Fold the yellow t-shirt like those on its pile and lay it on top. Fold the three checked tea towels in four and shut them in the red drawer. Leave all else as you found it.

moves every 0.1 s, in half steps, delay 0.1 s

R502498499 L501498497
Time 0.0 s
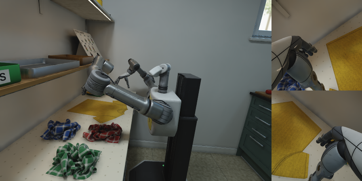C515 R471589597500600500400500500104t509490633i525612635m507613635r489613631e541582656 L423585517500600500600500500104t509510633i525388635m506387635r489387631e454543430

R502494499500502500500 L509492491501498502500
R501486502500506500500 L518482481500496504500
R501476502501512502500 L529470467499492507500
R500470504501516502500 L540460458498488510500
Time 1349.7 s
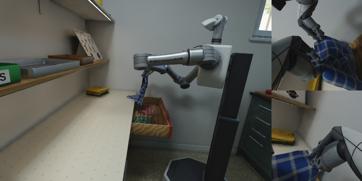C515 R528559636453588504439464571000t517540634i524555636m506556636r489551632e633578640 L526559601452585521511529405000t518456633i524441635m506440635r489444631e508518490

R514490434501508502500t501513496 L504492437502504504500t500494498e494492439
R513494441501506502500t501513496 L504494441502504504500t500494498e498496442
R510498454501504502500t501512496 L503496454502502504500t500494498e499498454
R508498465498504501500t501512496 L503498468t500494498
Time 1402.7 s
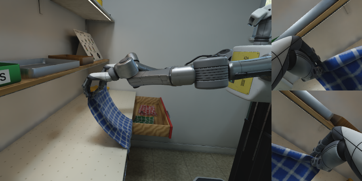C515 R448555496462592501408462504000t517541634i525555636m507555636r488551632e570541529 L445558425462592502592538496000t518456633i524441635m506440634r489444631e562515371

Rt501512496 L504496500t500494498
Rt501512496 Lt500494498
R503498501t501512496 Lt500494498
Rt501512496 Lt500494498
Rt501512496 Lt500494498
Rt501512496 Lt500494498
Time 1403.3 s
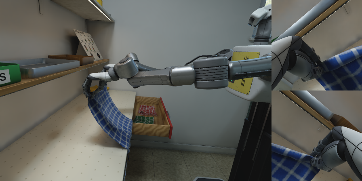C515 R448555496462592501408462504000t517541634i525555636m507555636r488551632e570541529 L445558425462592502592538496000t518456633i524441635m506440634r489444631e562515371

Rt501512496 Lt500494498
R500504500t501512496 L500504500t500494498
R494512501501500497500t501512496 L494510501499498498500t500494498
R489518501t501512496 L489518501t500494498
R486524502501500497500t501512496 L487524500499500498500t500494498
R487528501500502496500t501512496 L488530499500500496500t500494498
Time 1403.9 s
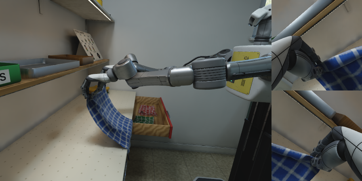C515 R447558496463593501407463503000t517541634i525555636m507555636r488551632e569540527 L444560425463593501593537497000t518456633i524441635m506440634r489444631e561516373

R491530500t501512496 L491532500t500494498
R496534500499500498500t501512496 L496534500499500498500t500494498e495514533
R499534503500500496500t501512496 L500534500498500496500t500494498e495514533
R503534501500500496500t501512496 L503532501500498496500t500494498e497518532
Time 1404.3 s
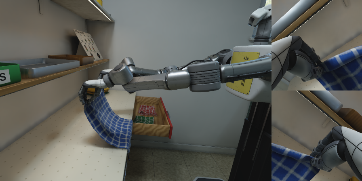C515 R444565496466594502406466504000t517541634i525555636m507555636r488551632e568539523 L441568425466594501594534496000t518456633i524441635m506440634r489444631e560519378

R506534499500500496500t501512496 L506534499500498496500t500494498
R509532500500500496500t501512496 L507532501498500496500t500494498
R510528502t501512496 L507528501498500496500t500494498
R510522502499500498500t501512496 L509522500t500494498
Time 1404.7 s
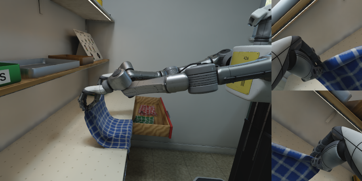C515 R444573496469595502405469504000t517541634i525555636m507555636r488551632e568540520 L441576425469595501595531497000t518456633i524441635m506440634r489444631e560522382

R509514500499500498500t501512496 L509514500501500497500t500494498
R507506501t501512496 L507506501t500494498
Rt501512496 Lt500494498
Rt501512496 Lt500494498
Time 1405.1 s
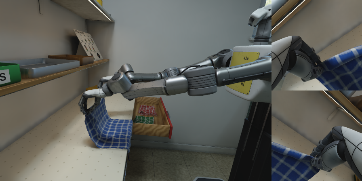C515 R444577496471596501405471504000t517541634i525555636m507555636r488551632e569541520 L442580425471596501596529497000t518456633i524441635m506440634r489444631e560524383

Rt501512496 Lt500494498
Rt501512496 Lt500494498
Rt501512496 Lt500494498
R506496499t501512496 L506498499t500494498
R508496499t501512496 L508496499t500494498
Rt501512496 Lt500494498
Rt501512496 Lt500494498
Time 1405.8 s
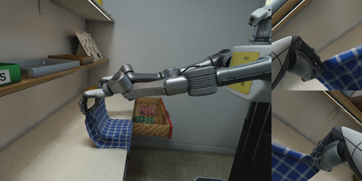C515 R445577496471596502405471504000t517541634i525555636m507555636r488551632e569542520 L442580424471596501596529497000t518456633i524441635m506440634r489444631e560524382

Rt501512496 L505498502t500494498
Rt501512496 Lt500494498
Rt501512496 Lt500494498
Rt501512496 Lt500494498
R509500500501500497500t501512496 L509502500499500498500t500494498
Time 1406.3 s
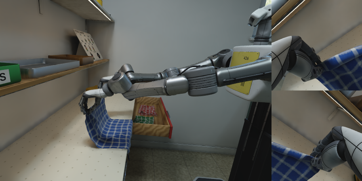C515 R445577496471596502405471504000t517541634i525555636m507555636r488551632e569542520 L442580424471596501596529497000t518456633i524441635m506440634r489444631e560524382

R513508500499500494500t501512496 L512508501500500496500t500494498
R518514501498500490500t501512496 L516514501500500491500t500494498
R522520501499500487500t501512496 L521520502499502487500t500494498
R527524501500498487500t501512496 L523524503498502486500t500494498
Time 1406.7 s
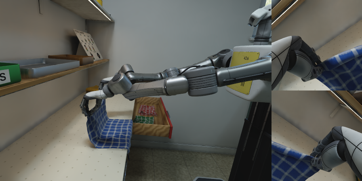C515 R447580496476597501403476504000t517541634i525555636m507555636r488551632e569542520 L444583425475597501597525497000t518456633i524441635m506440634r489444631e560524382

R529526502500498485500t501512496 L525524502498500486500t500494498
R529524502499500483500t501512496 L527524501500500485500t500494498
R531524501499500483500t501512496 L529524500499500483500t500494498
R533524500499500483500t501512496 L529524500498500481500t500494498
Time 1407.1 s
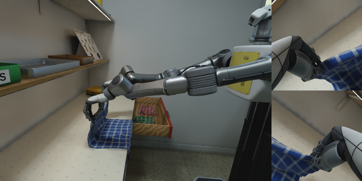C515 R453586496487599501401487504000t517541634i525555636m507555636r488551632e570544520 L449589425486599501599514496000t518456633i524441635m506440634r489444631e560524383

R533524500499500483500t501512496 L529522500498500481500t500494498
R533524500498500481500t501512496 L530520499499500483500t500494498
R533522500500500480500t501512496 L532520498499500483500t500494498
R535520499500500480500t501512496 L532520498498500481500t500494498e496498526
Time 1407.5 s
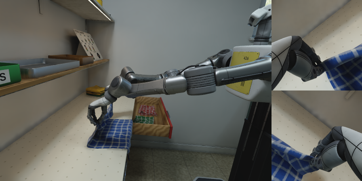C515 R460592496500600500400500504000t517541634i525555636m507555636r488551632e571545521 L455594425500600500600500496000t518456633i524441635m506440634r489444631e560524384

R535520499500500480500t501512496 L533518500500500480500t500494498
R536520501500500480500t501512496 L534516502500500480500t500494498
R536520501498500481500t501512496 L534518502498500481500t500494498
R536520501499500483500t501512496 L533518500498500481500t500494498
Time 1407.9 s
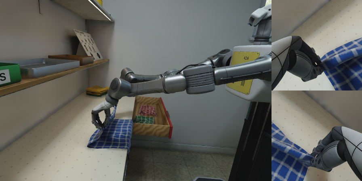C515 R467597496515599499401515504000t517541634i525555636m507555636r488551632e571545520 L462599425514599500599486496000t518456633i524441635m506440634r489444631e560523386

R536520501501498482500t501512496 L533518500498500481500t500494498
R536518501501498482500t501512496 L535516499499500483500t500494498
R535518499499500483500t501512496 L535516499499500483500t500494498
R537518499498500481500t501512496 L537516499499500483500t500494498
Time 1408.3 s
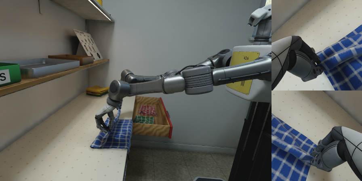C515 R474602496527596499404527503000t517541634i525555636m507555636r488551632e571546519 L469604425527596499596473496000t518456633i524441635m506440634r489444631e559524388

R538518500500500480500t501512496e495486489 L536516501499500483500t500494498
R538516500499500483500t501512496e494490492 L533514500499500483500t500494498
R531514501500500487500t501512496 L531512501500500485500t500494498
R527510501499500489500t501512496 L526508499499500489500t500494498
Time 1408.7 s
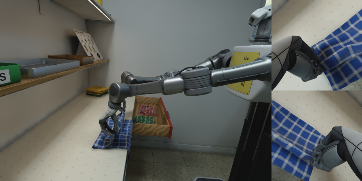C515 R482606496539592498408539503000t517541634i525555636m507555636r488551632e571547519 L476608425539592498592461496000t518456633i524441635m506440634r489444631e560526390

R522506501500500491500t501512496 L522504499499500492500t500494498
R515502500t501512496 L515500500t500494498
R508498499499500498500t501512496 L509498500499500498500t500494498
Rt501512496 Lt500494498
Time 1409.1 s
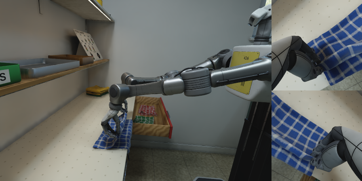C515 R485608496544590499410544503000t517541634i525555636m507555636r488551632e572547519 L479609425544590498590456496000t518456633i524441635m506440634r489444631e560527391

Rt501512496 Lt500494498
R505498502t501512496 Lt500494498
Rt501512496 Lt500494498
Rt501512496 Lt500494498
Rt501512496 Lt500494498
Rt501512496 Lt500494498
R507498501t501512496 L511496499t500494498
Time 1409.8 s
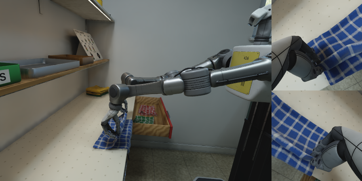C515 R485608496544590498410544503000t517541634i525555636m507555636r488551632e572547519 L479609425544590498590456496000t518456633i524441635m506440634r489444631e560527391

R512500503t501512496 L517498499t500494498
R518504505501500497500t501512496 L523500498501500497500t500494498
R518506505t501512496 L526500499t500494498
R520508506t501512496 L529502500t500494498e498498486
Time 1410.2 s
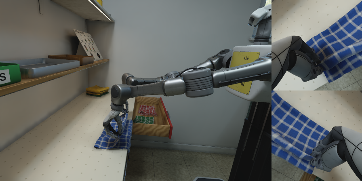C515 R487609496545589499411545503000t517541634i525555636m507555636r488551632e573549520 L482609424545589498589455496000t518456633i524441635m506440634r489444631e560527388

R523510507499500498500t501512496 L530506499499500498500t500494498
R522510505498500496500t501512496 L529506502501500497500t500494498
R521512503t501512496 L529508500501500497500t500494498
R524514500501500497500t501512496 L529512500t500494498
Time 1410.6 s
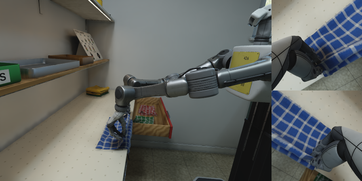C515 R491611498546589498411546503000t517541634i525555636m507555636r488551632e575553523 L487611425546589498589454496000t518456633i524441635m506440634r489444631e561526381

R526516499t501512496 L528514498t500494498
R524518500t501512496 L524516500t500494498
R522518501t501512496 L522518501t500494498
R514516502499500503500t501512496 L513516500501498502500t500494498
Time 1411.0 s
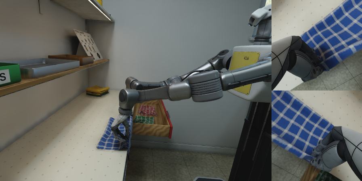C515 R495615497547588499412547503000t517541634i525555636m507555636r488551632e578558525 L492615425546589498589454496000t518456633i524441635m506440634r489444631e562527377

R503510501500500509500t501512496 L502512499501498506500t500494498
R489508501501500511500t501512496 L489508501501500511500t500494498
R480508500501500513500t501512496 L478508501500500513500t500494498
R476508500500500515500t501512496 L476508500500500515500t500494498
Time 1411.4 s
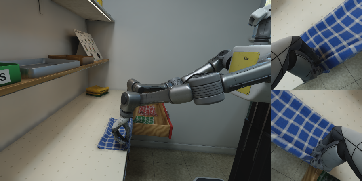C515 R494618497542591499409542503000t517541634i525555636m507555636r488551632e580561526 L491618425541591499591459497000t518456633i524441635m506440634r489444631e563529376

R477508502500500515500t501512496 L476508500500500515500t500494498
R478508501500500515500t501512496 L478508499500500515500t500494498
R480508500501500517500t501512496 L482510499501500517500t500494498
R485508500501500517500t501512496 L485510500501500517500t500494498
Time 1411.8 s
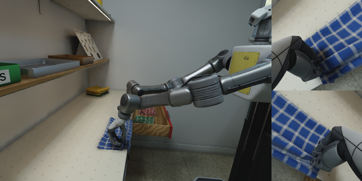C515 R488621498532595499405532504000t517541634i525555636m507555636r488551632e580561525 L485620425531595499595469497000t518456633i524441635m506440634r489444631e563532377

R489508501500500515500t501512496 L487508500500500515500t500494498
R492506501499500512500t501512496 L491504500501500511500t500494498
R494504501500500509500t501512496 L496504500501500508500t500494498
R498502501t501512496 Lt500494498
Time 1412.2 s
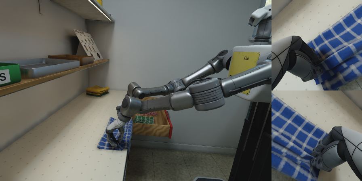C515 R484623498522598499403522503000t517541634i525555636m507555636r488551632e582563526 L481622425522598499597478496000t518456633i524441635m506440634r489444631e565535376

Rt501512496 Lt500494498
Rt501512496 L503496501t500494498
Rt501512496 Lt500494498
Rt501512496 Lt500494498
Rt501512496 Lt500494498
Rt501512496 L502498499t500494498
R500498500t501512496 L500498500t500494498
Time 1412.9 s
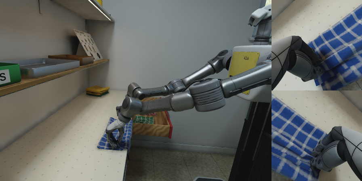C515 R484623498521598500402521504000t517541634i525555636m507555636r488551632e582564526 L481623425521598500598479496000t518456633i524441635m506440634r489444631e565535376

Rt501512496 Lt500494498e494496516
Rt501512496 Lt500494498
Rt501512496 Lt500494498
Rt501512496 Lt500494498
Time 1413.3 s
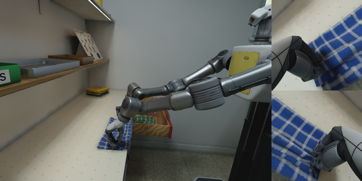C515 R483623498521598500402521504000t517541634i525555636m507555636r488551632e582563525 L480623425521598500598479496000t518456633i524441635m506440634r489444631e564534377

Rt501512496 Lt500494498
Rt501509497i499494498m499498498r500502500 Lt500496499i500503499m501500500r500498500
Rt500501499i500504500m500506499r500508500 Lt499504500i500496500m500494500r500492501
Rt498491500i501517501m500516500r500519500 Lt498513501i501488501m500488501r500485500
Rt498487500i500517501m500516500 Lt497516502i500486501m500487501r500489499
Ri500514499m500512500r500509499 Lr500490499
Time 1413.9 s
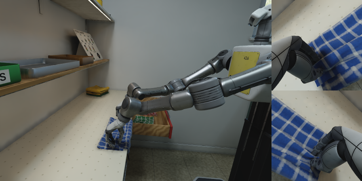C515 R483623498521598500402521504013t516537634i525565636m507566636r488564632e582563525 L481623425521598500598479496015t516464633i525434635m506432635r489433631e564534377

Ri500505499r500507500 Lr500494500
hold
hold
hold
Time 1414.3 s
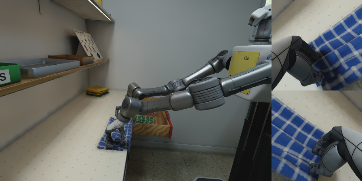C515 R483623498521598500402521504030t515528634i525574636m507574635r488574631e582563526 L481623425521598500598479496030t515473635i524427636m507426635r489426631e564534377

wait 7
R504486500 L504486500
R504474500 L504474500
R503464501 L503464501
R503460501 L502460504
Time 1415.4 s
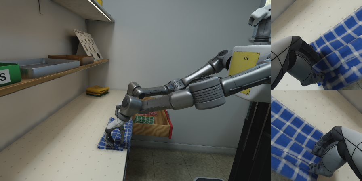C515 R483621498521598500402521504030t515528634i525574636m507574635r488574631e582563526 L481620425521598500598479496030t515473635i524427636m507426635r489426631e564533375

R499462498500500504500 L498460505500502504500
R491466491500498509500 L494466511500502509500
R483470481501498511500 L487470519500502513500
R475474474501498511500 L478474525501502513500
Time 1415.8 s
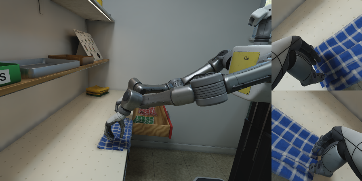C515 R482613497517598500402517503030t515528634i525574636m507574635r488574631e582563528 L480613426517598499598483495030t515473635i524427636m507426635r489426631e564529373

R471480469499498512500 L474482529501504511500
R468486468499496512500 L475486531500504509500
R475490474500498509500 L479490527500502509500
R484494483501500506500 L485494520
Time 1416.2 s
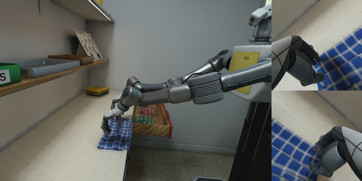C515 R475609490510600500400510501030t515528634i525574636m507574635r488574631e579559523 L473609432510600499599490493030t515473635i524427636m507426635r489426631e563529378

R493496490 L495498509
L502498504501500502500
hold
hold
